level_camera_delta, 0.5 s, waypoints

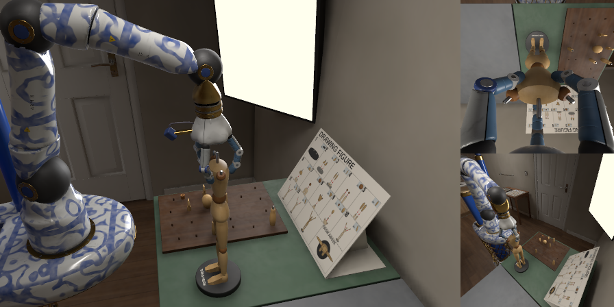R -44 462 739, 5 100 2, 31 -3 95, 53, tips 0 -31 146, 29 18 146, -32 19 146. Base. Camera 828, -1 49 87, 100 2 0

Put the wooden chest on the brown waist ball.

R500500500500500500520t500486500i511506500m488507500 B500500500
